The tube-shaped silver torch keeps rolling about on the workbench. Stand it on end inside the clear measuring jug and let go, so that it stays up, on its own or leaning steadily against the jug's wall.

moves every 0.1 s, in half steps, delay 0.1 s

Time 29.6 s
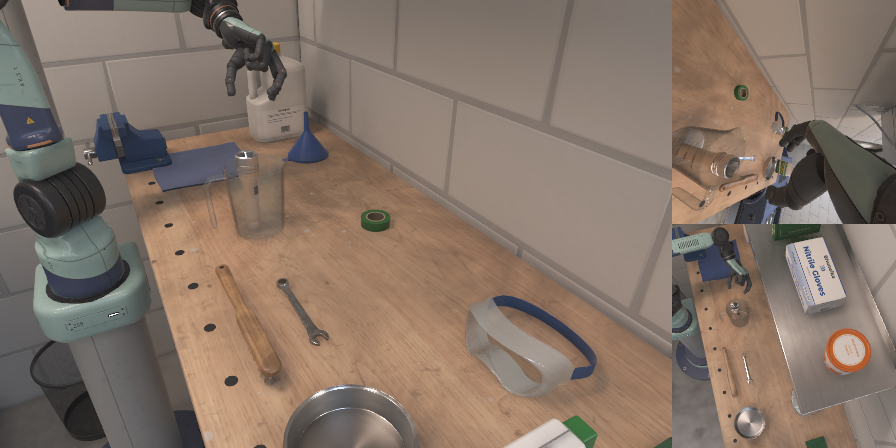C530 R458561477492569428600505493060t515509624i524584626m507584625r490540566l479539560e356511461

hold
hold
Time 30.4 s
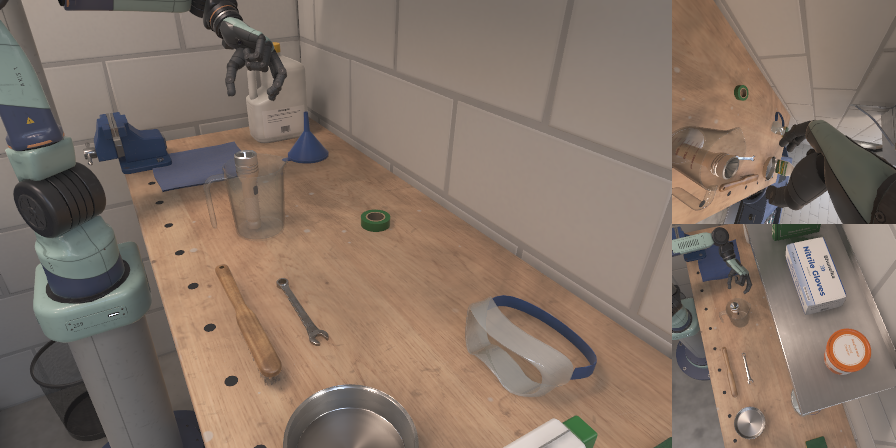C530 R458561477492569428600505493060t515509624i524584626m507584625r490540566l479539560e356511461

hold
hold
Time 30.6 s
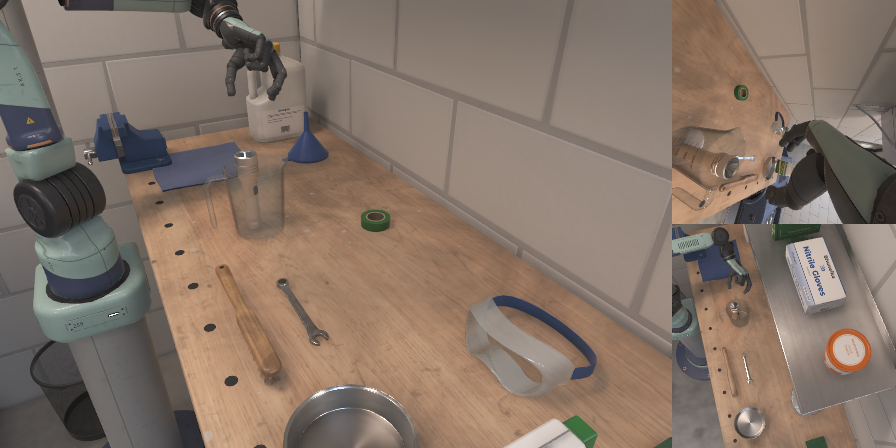C530 R458561477492569428600505493060t515509624i524584626m507584625r490540566l479539560e356511461

hold
hold
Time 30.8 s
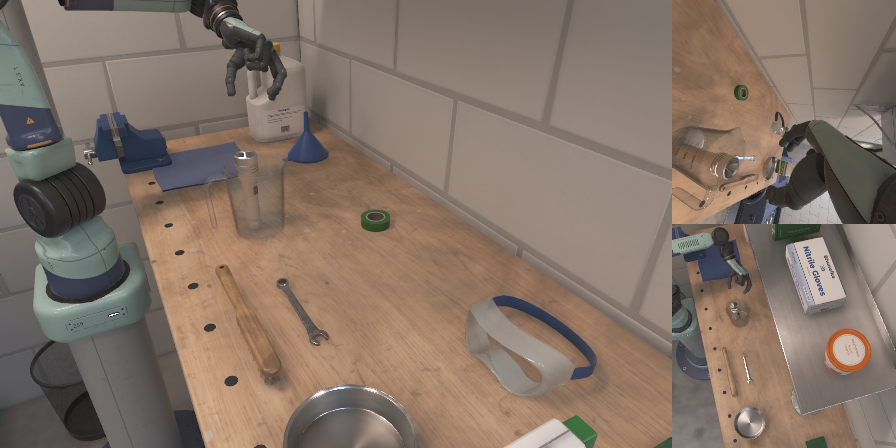C530 R458561477492569428600505493060t515509624i524584626m507584625r490540566l479539560e356511461

hold
hold
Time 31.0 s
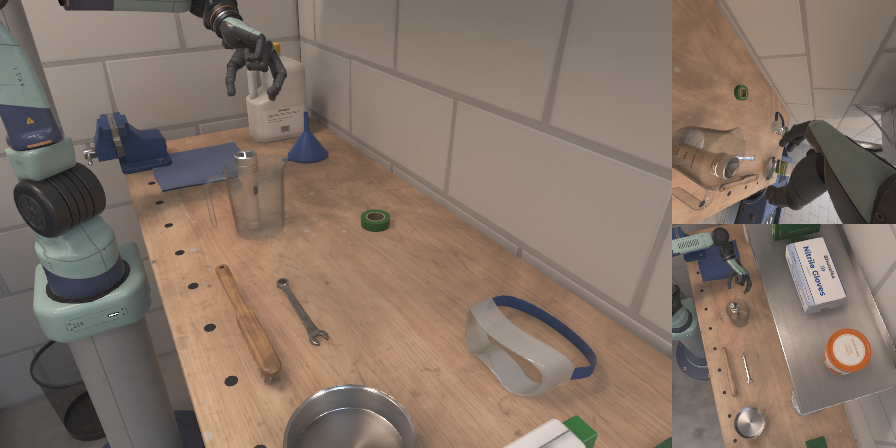C530 R458561477492569428600505493060t515509624i524584626m507584625r490540566l479539560e356511461

done
